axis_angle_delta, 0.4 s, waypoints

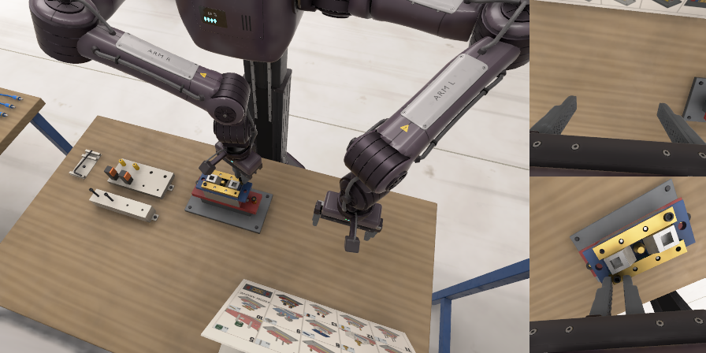R 351 86 149, 0 0 -100, -38 -93 0, 14. L 423 362 172, 0 0 -100, 1 -100 0, 110. Base. Camera 709 287 857, -46 -18 -87, -31 95 -3

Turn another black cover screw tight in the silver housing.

right position: 0.0 -0.5 0.0; rotation: 0.00 0.00 1.00 39.0; gripper: 0.0
left position: 0.0 0.0 0.0
base: 0.0 0.0 0.0
